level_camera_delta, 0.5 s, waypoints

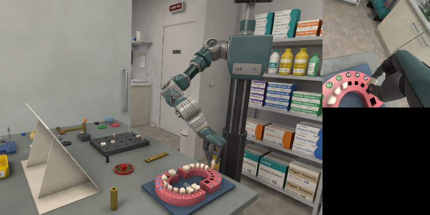R 214 353 726, 1 100 -1, 98 -1 -19, 3, tips 16 35 125, 16 61 125, 6 45 62, -10 43 56, -22 42 51. Base. Camera 459, 1 21 98, 100 -4 0

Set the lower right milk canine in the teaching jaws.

R504526497500500500497t501510497i501490497m500500500r500500500l501499500 B500500500
